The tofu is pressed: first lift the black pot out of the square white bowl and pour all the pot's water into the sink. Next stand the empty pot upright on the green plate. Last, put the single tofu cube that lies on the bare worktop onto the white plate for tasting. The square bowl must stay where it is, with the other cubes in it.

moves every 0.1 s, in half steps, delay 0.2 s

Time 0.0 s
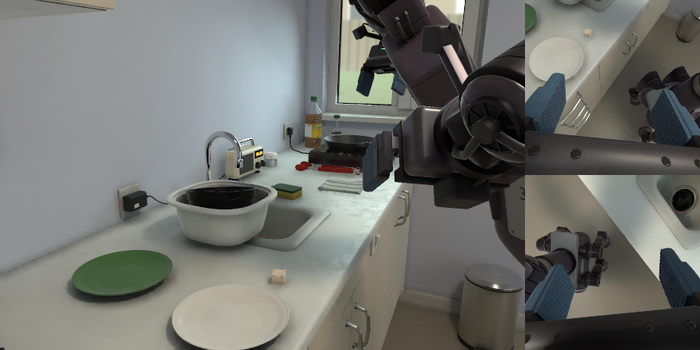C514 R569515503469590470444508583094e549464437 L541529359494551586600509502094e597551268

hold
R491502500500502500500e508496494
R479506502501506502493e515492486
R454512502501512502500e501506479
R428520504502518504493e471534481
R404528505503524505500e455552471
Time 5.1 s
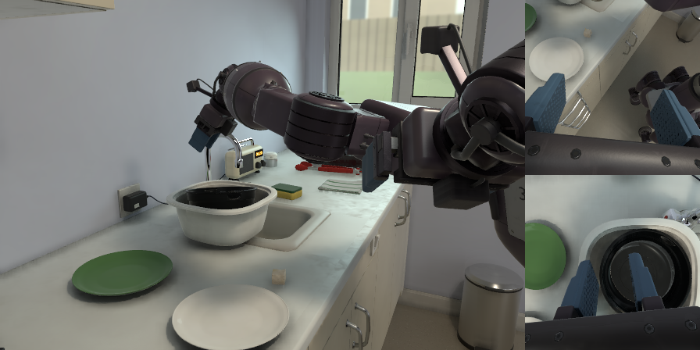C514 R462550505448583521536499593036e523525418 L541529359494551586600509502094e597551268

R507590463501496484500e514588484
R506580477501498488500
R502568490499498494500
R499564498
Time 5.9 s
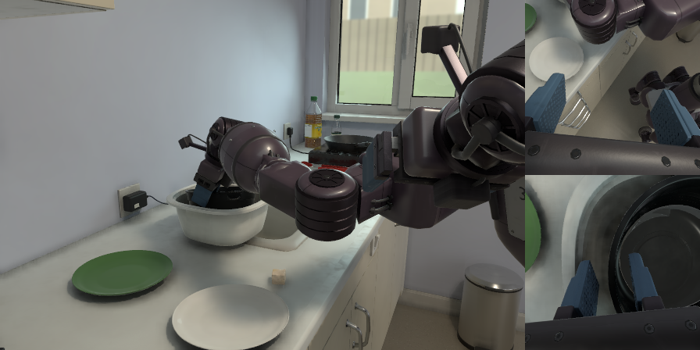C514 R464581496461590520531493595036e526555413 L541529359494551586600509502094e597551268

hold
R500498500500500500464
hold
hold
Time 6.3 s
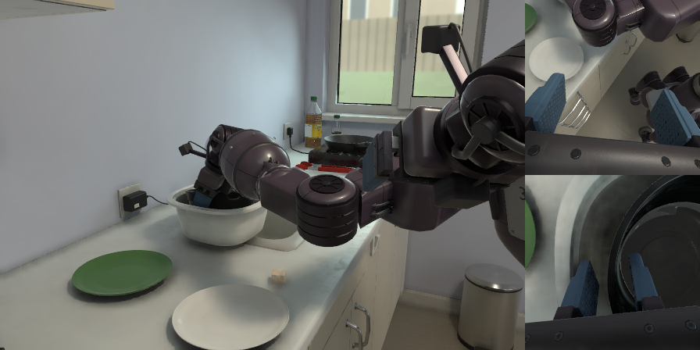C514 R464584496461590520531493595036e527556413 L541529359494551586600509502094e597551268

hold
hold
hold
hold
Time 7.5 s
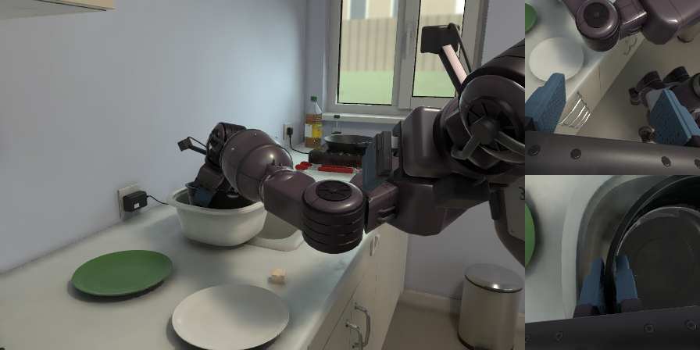C514 R464580495460587530531483593011e529558411 L541529359494551586600509502094e597551268

R503438496509500500500e496494502
R503438496506500499500
R502450499
R500464500
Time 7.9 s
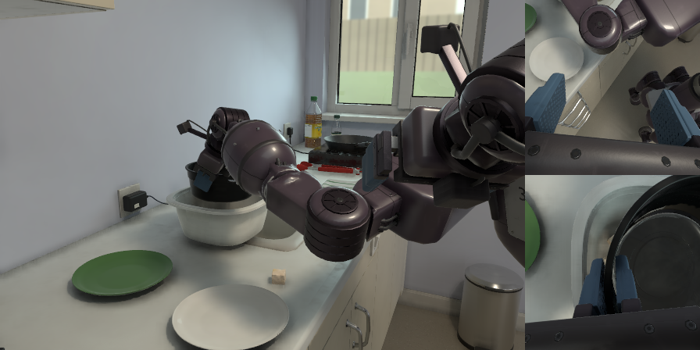C514 R465569494460584537531475592011e530561410 L541529359494551586600509502094e597551268

R500482500
hold
hold
R504498498
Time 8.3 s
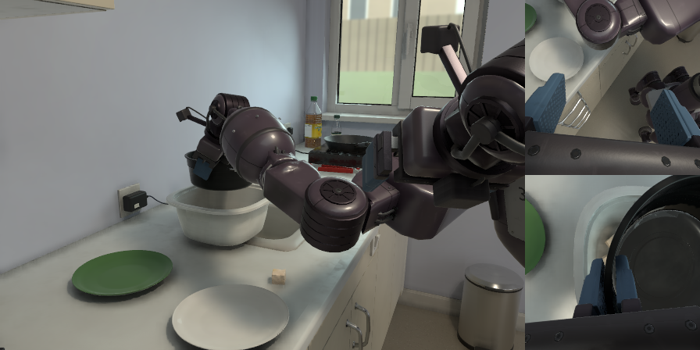C514 R465563494460584537531475592011e529557410 L541529359494551586600509502094e597551268

R511496499
R521496501502498499500
R538494504500496500500e505510497
R556494506497494499500e506526504
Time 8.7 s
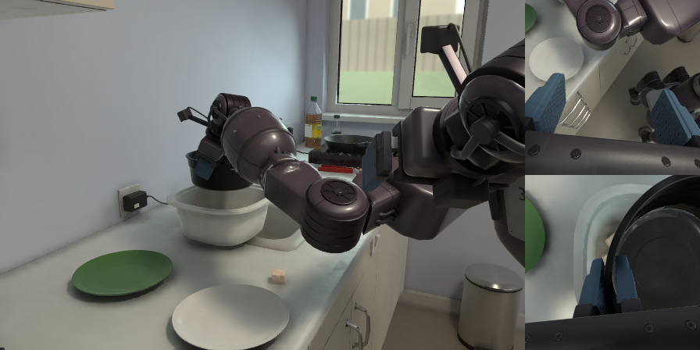C514 R466563494460584537531475592011e529557410 L541529359494551586600509502094e597551268

R575494508496492500500e507524501
R587494509496490500500e506516499
R592492511496488502500e503514501
R594492510494488501500e498508505
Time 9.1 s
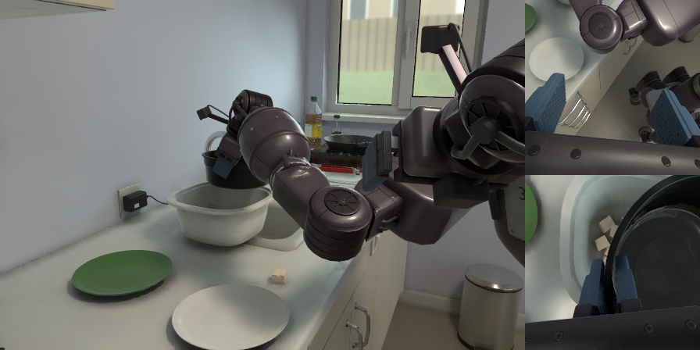C514 R478562495457585531527479594011e530561410 L541529359494551586600509502094e597551268

R595492511494490501500e495482503
R592488511492490502500e488460503
R583480511486492503500e479424508
R568476511478492504500e472394516
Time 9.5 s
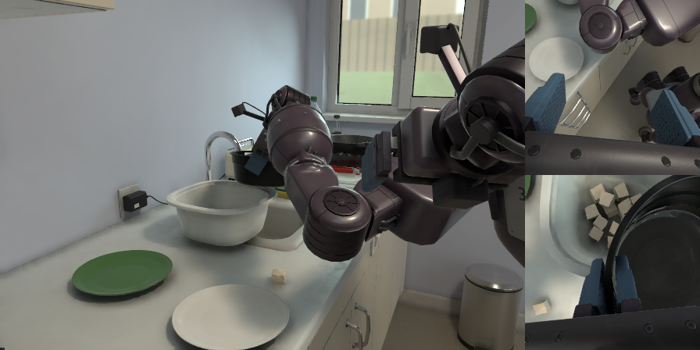C514 R497561497453585523519485597011e530561410 L541529359494551586600509502094e597551268

R542470508471494505500e471390527
R521468507471498505500e476400534
R507468510473500504500e481412538
R503468510473500504500e487408537
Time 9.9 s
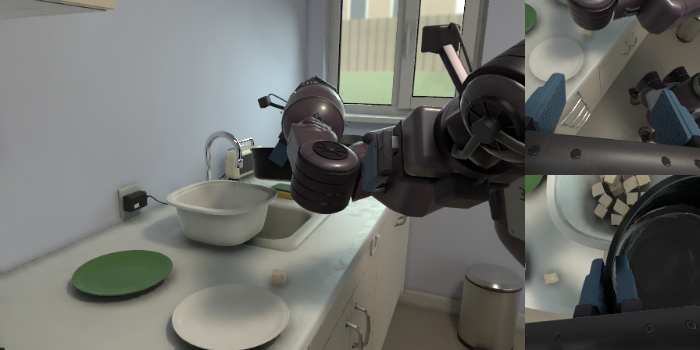C514 R509555499448586504515504599011e525542413 L541529359494551586600509502094e597551268

R503468512473500504500e494402538
R506468513476500505500e503398538
R505470515478500504500e507402541
R503474516478500504500e511404546
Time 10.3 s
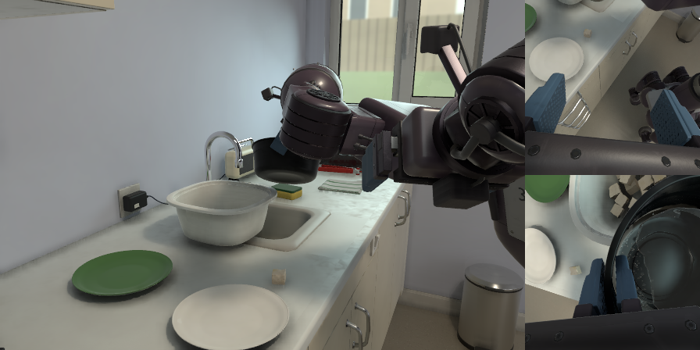C514 R509550501445583486514526596011e522522421 L541529359494551586600509502094e596551268

R504476518478500504500e516406550
R508476521478500506500e518412556
R509478522478500506500e522416558
R507484523478500504500e524424566
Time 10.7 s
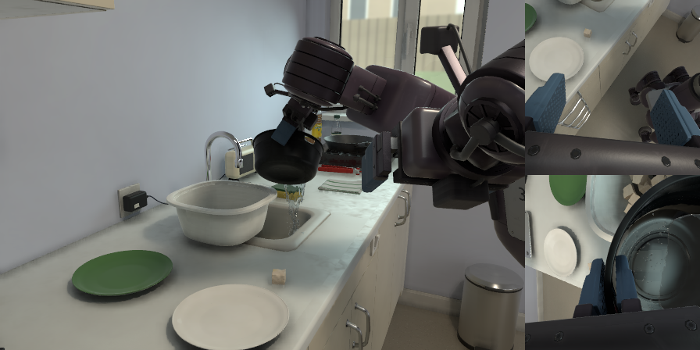C514 R510545505443577472513543589011e524502430 L541529359494551586600509502094e597551268

R505486524478500504500e529424568
R507486528478500504500e530432574
R508484530478500504500e536436578
R509486531476500505500e539440583
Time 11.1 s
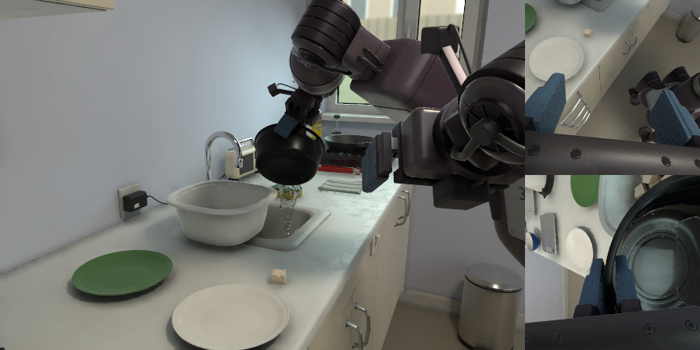C514 R511542509440569459511558581011e529486444 L541529359494551586600508502094e597551268

R507488532474502506500e544444590
R507490537472502507500e544454594
R506488539470500508500e547462600
R508490543468500507500e537480598
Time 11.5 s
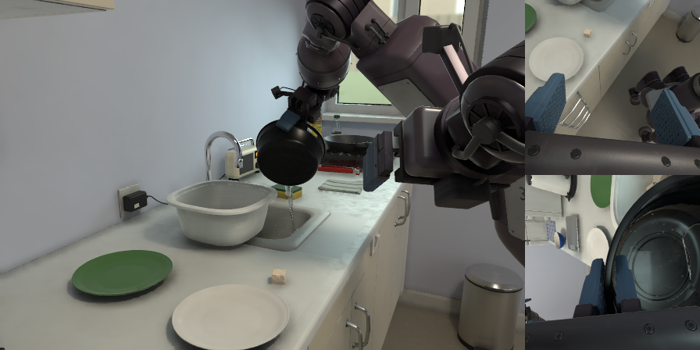C514 R513539516437557447509573568011e536473461 L541529359494551586600509502094e597551268

R507490546468500507500e527496591
R505490547468500507500
R506488548466500508500
R508488552463500507500
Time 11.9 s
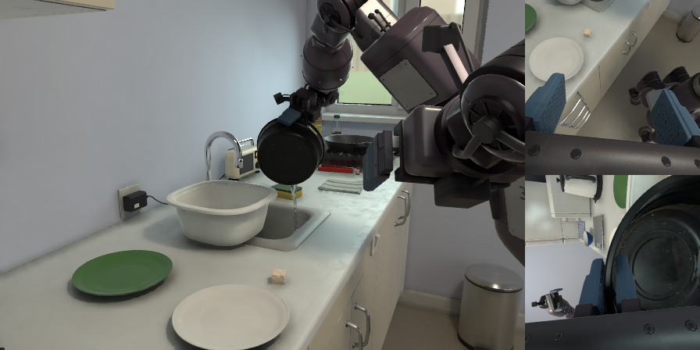C514 R514537525435541436505587550011e544468481 L541529359494551586600509502094e597551268

R510488553463500507500
R512490552466502508500e540514583
R510492544470502508500e550508576
R508492534476500505500e548508566
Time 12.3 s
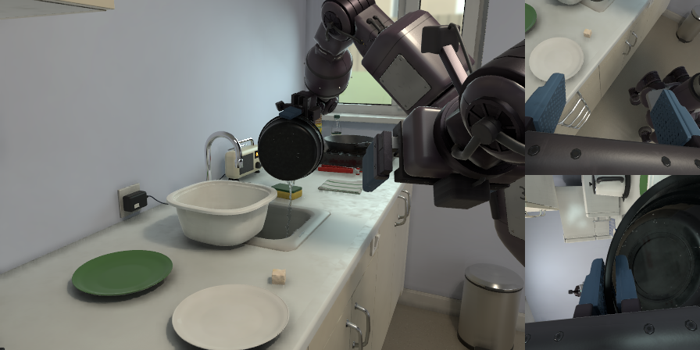C514 R515535536434520428500597526011e549471498 L541529359494551586600509502094e597551268

R504494522484500503500e532506542
R503496514490500503500e519504524
Re510502511
R501498502497500499500
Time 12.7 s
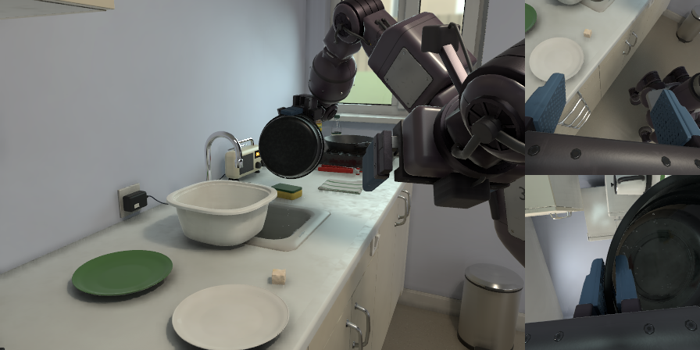C514 R517534542433506426497599511011e557473511 L541529359494551586600509502094e597551268

hold
hold
hold
hold
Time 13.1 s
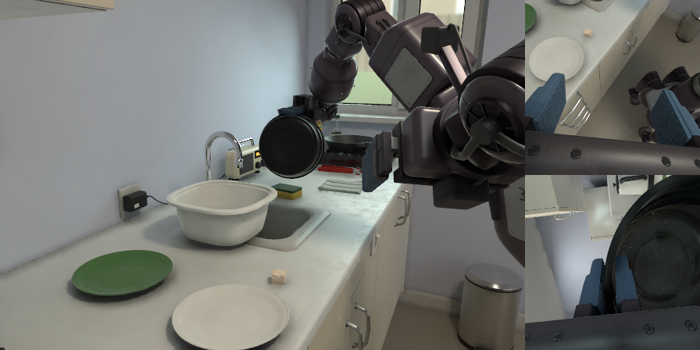C514 R517533543433505426497599510011e559473513 L541529359494551586600509502094e596551268

R498500492503500501500
R497502484508500498500
R496504469518500496500
R492506457528500493500
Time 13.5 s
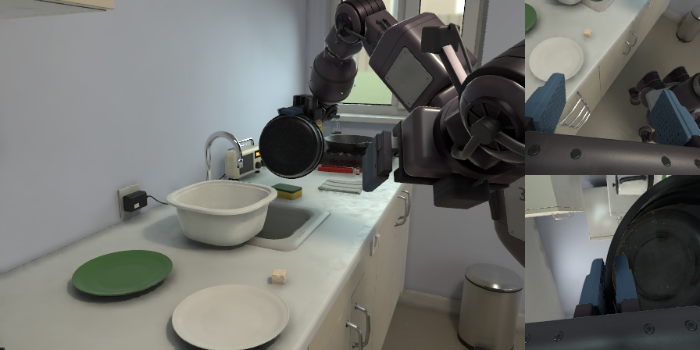C514 R517534542433506426497599511011e559473512 L541529359494551586600509502094e597551268

R490508447535500494500
R489508445537500493500
R491506446536500491500
R492504448536500491500
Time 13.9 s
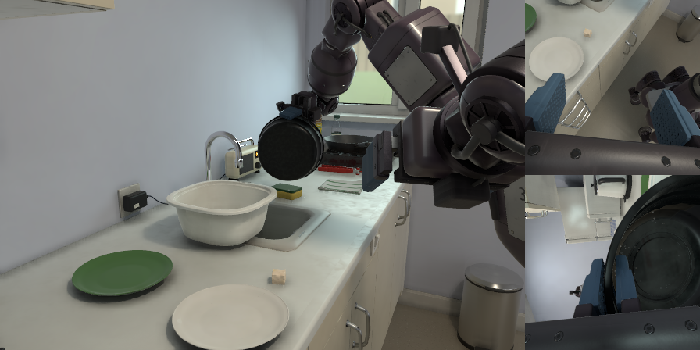C514 R515535533433524430501595532011e555468502 L541529359494551586600509502094e597551268

R494502447537498493500
R494502447537498493500
R494502447538494495500e471500396
R492502448536490500500e464512395
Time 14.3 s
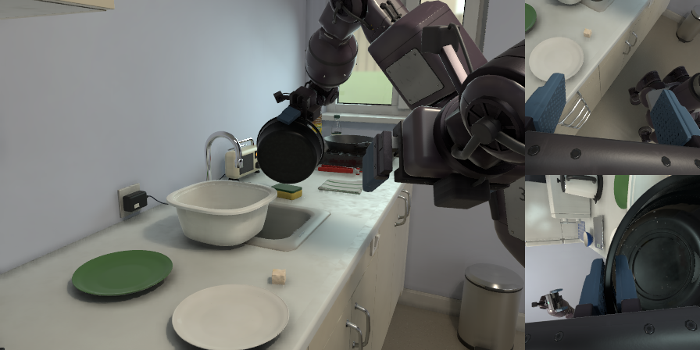C514 R513536522435545439506583555011e550463483 L541529359494551586600509502094e597551268

R489502450533482504500e473514413
R486504453529476508500e489506436
R488504457525472510500
R489504459524472513500
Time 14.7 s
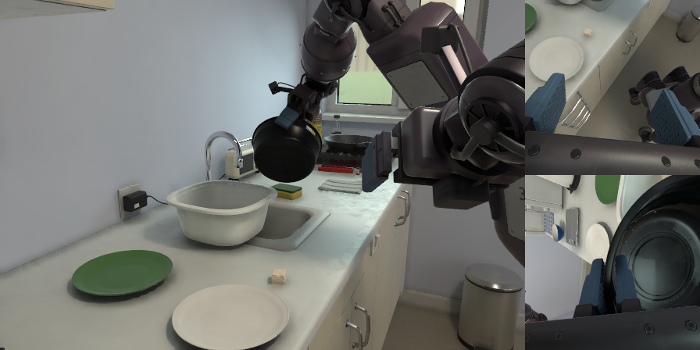C514 R511537511440559446499566575011e545464463 L541529359494551586600509502094e597551268

R487504460524472513500
R488506461524470513500
R488506461523470511500
R485508461521470512500
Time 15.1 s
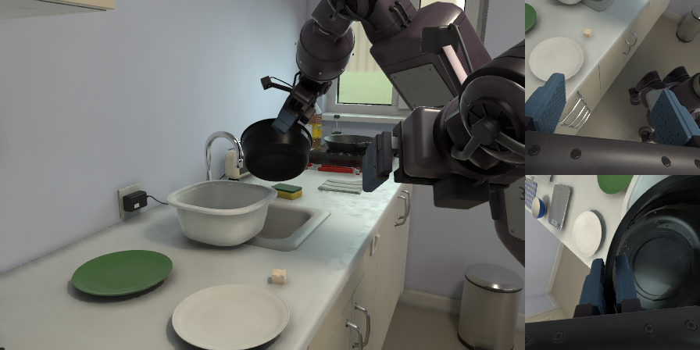C514 R509538503445564446478552583011e544465454 L541529359494551586600509502094e597551268

R482510462522470514500
R479512461524470513500
R475516463524470513500
R471518463524470513500
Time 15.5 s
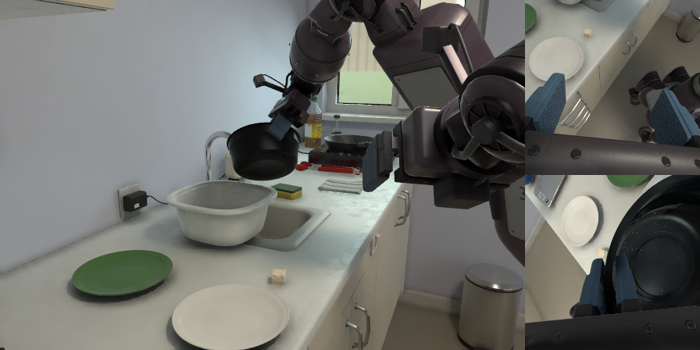C514 R505541495451568445455535582011e544466447 L541529359494551586600509502094e597551268

R469522464524472513500
R467522465524472513500
R466522463522470514500
R464522462522470514500
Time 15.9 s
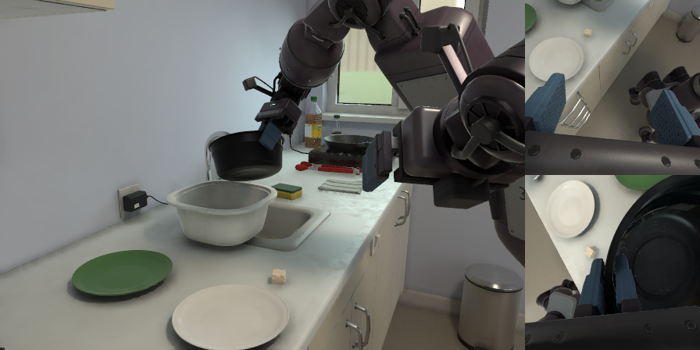C514 R499545487457573447436517575011e543470439 L541529359494551586600509502094e597551268

R456524459524470513500
R446526453524470513500
R432528444525470515500e493534454
R424530439522472514500
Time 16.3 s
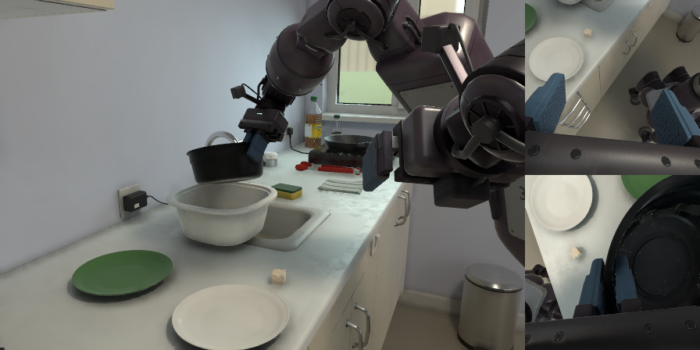C514 R491550478461578450421499561011e541475431 L541529359494551586600509502094e597551268

R418532438520474513500
R418538438519478511500
R418544438516482510500
R420550437513486509500
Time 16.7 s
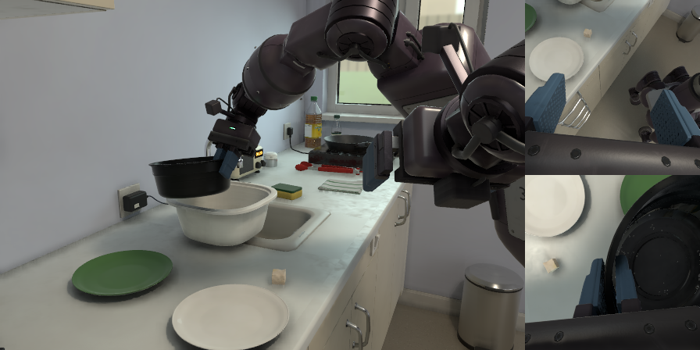C514 R475557466464581454411484542011e539483422 L541529359494551586600509502094e597551268

R422554440510488506500e479552484
R425558443507490505500e476542501
R432562448505494506500e478538504
R442566455504496505500e477540507
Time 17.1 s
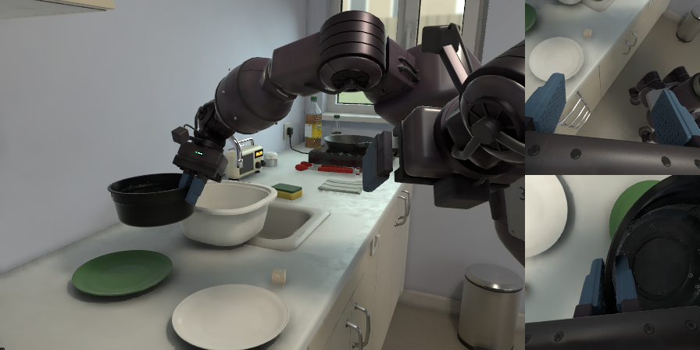C514 R459568453465584458408477531011e534495416 L541529359494551586600509502094e597551268

R455568462e478546504
R464566473e479548503
R475552481e483540502
R483534488
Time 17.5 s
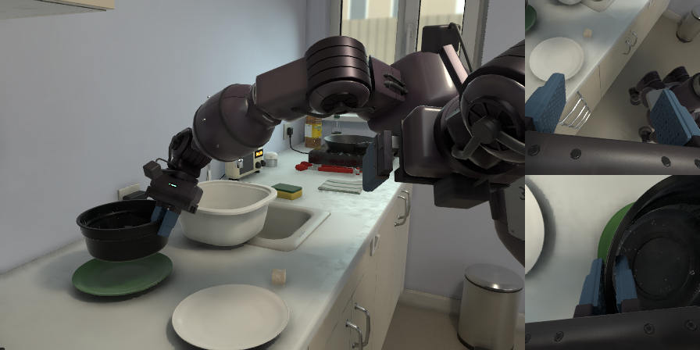C514 R448583443465584459407475527011e529504417 L541529359494551586600509502094e597551268

R493516495
hold
hold
R501498502501500502500
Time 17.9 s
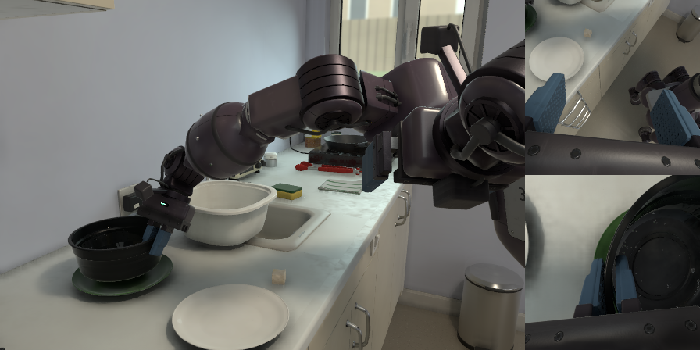C514 R445589441465584459407475528011e527510417 L541529359494551586600509502094e597551268

hold
hold
R500502500499500503500
R500506500500500504500
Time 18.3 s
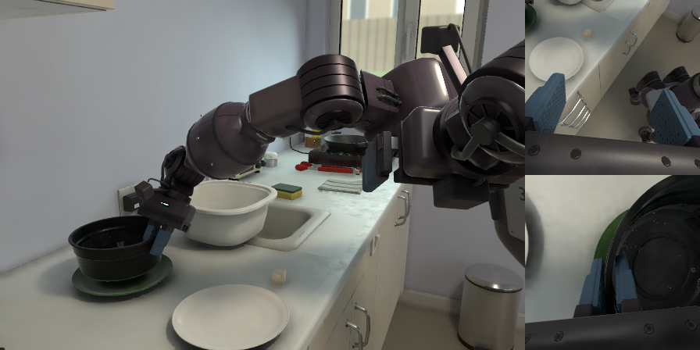C514 R445589441465584459407475528011e527510417 L541529359494551586600509502094e597551268

R500512500
R500512500
R500512500499500503500
R498510501
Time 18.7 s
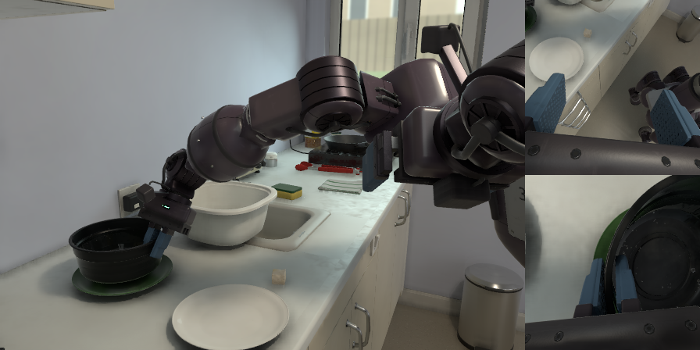C514 R445591441463583459408473528011e527511417 L541529359494551586600509502094e597551268

R500510500
R499510498502500504500
R499510498
R500510500
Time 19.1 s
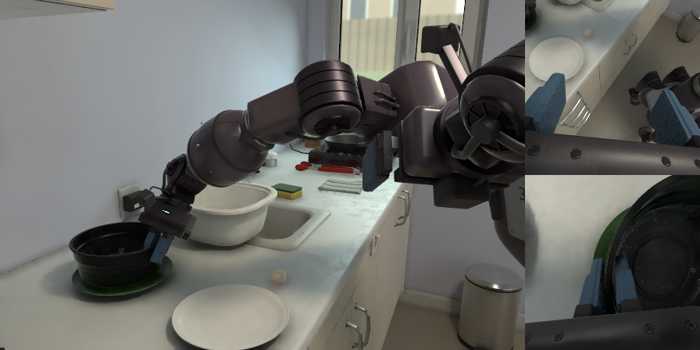C514 R445594441463583458408473528011e526512418 L541529359494551586600509502094e597551268

R501510502
R500510500
R500510500
R500512500
